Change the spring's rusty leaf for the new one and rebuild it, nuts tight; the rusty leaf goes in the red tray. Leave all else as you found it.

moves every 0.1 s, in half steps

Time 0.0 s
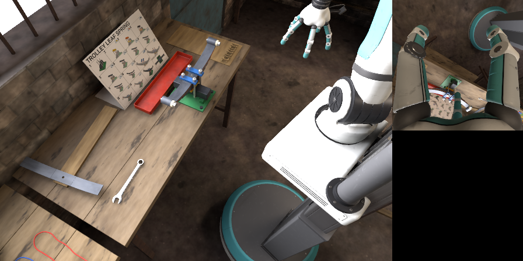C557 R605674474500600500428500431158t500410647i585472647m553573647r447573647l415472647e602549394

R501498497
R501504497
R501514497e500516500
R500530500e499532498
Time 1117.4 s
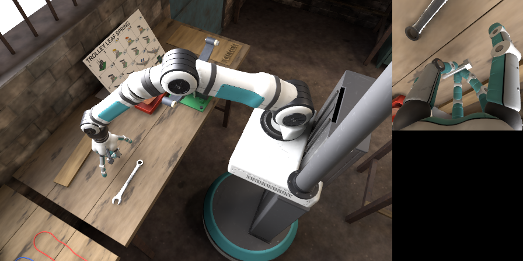C557 R405753384500600500411500546008t500487646i589471645m507510646r493509646l411471645e486627383

hold
hold
R503478501
R503454501
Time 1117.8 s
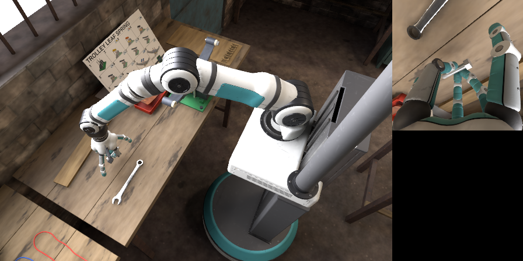C557 R405749384500600500411500546008t500487646i589471645m507510646r493509646l411471645e487626383

R503426501
R504406501
R504392501m495490494r505489493
R504388501500498500500
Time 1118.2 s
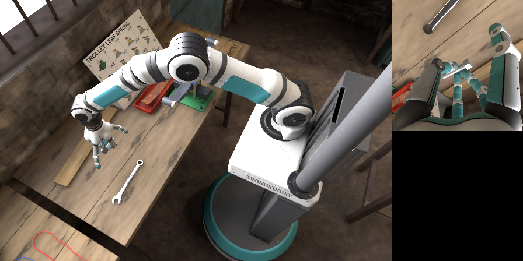C557 R405729384500600500411500546008t500487646i589471645m507510646r493509646l411471645e492614383

R515388506500494500500
R530392513499486498500
R555408524499472498500
R574430532502460499500
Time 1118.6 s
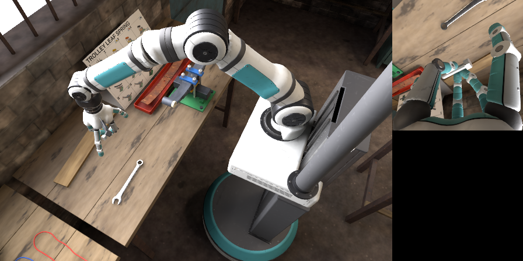C557 R414708388500600500405500531008t500487646i589471645m507510646r493509646l411471645e503600384

R589456537502452499500
R594478540502450499500
R596492541504448499500
R596498541504448499500
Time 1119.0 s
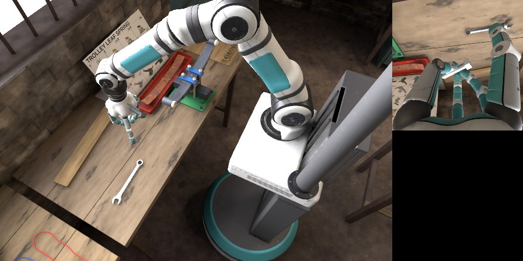C557 R434704396499600502400499493008t500487646i589471645m507510646r493509646l411471645e518586386

R596498541502448499500
R596498541502448499500
R596498541504450499500
R596498539504450499500
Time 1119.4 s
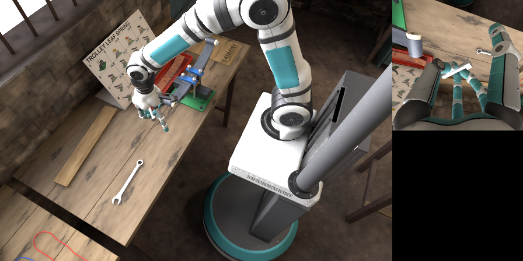C557 R455704405498600503411500455008t500487646i589471645m507510646r493509646l411471645e533578388

R596498539502448499500
R596498541503448501500
R596498541503448501500
R596502539502450499500
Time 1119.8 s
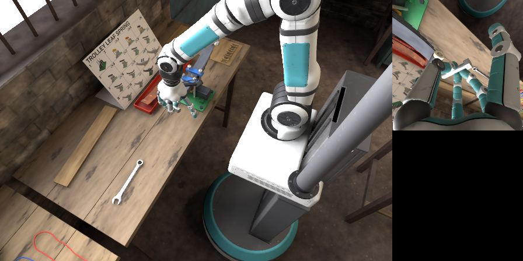C557 R476704414495600503435499424008t500487646i589471645m507510646r493509646l411471645e548573388

R589514537502452499500
R575526534503458501500
R541536520500476500500
R507544508
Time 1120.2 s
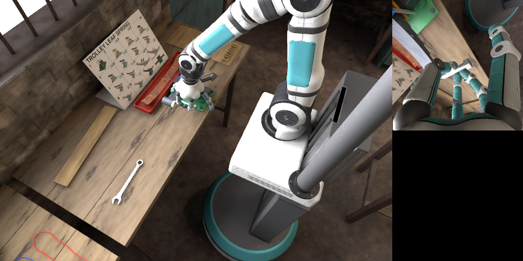C557 R488711419494600502455499411008t500487646i589471645m507510646r493509646l411471645e554572388

R491544505
R489534504502500499500
R494516502
hold
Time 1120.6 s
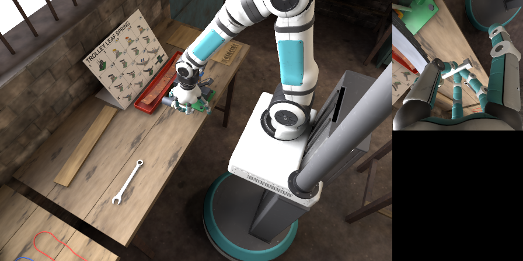C557 R486717420495600503455500410008t500487646i589471645m507510646r493509646l411471645e546574392

R504498501
R504498501
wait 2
R500498500
R496498501
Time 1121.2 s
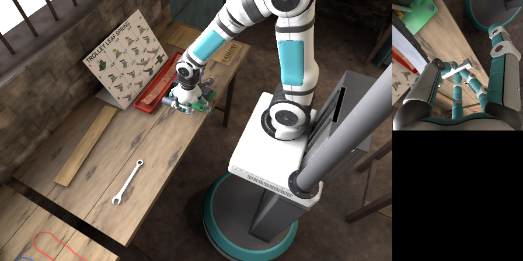C557 R486717420494600503455500411008t500487646i589471645m507510646r493509646l411471645e546574392

R492498503
R490498501
R490498501
R492498503
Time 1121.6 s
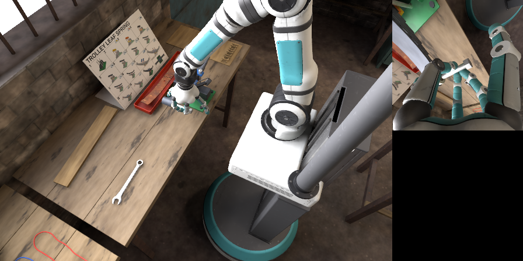C557 R483717420494600503455500411008t500487646i589471645m507510646r493509646l411471645e544574392

R493498504
R494498506
R494498506
R494498506
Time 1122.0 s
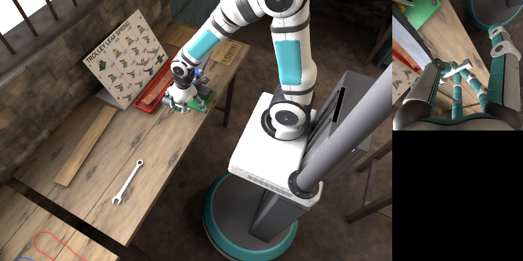C557 R482717421495600503455500411008t500487646i589471645m507510646r493509646l411471645e543575393

R493498504
R493498504
R495498504
R496498506
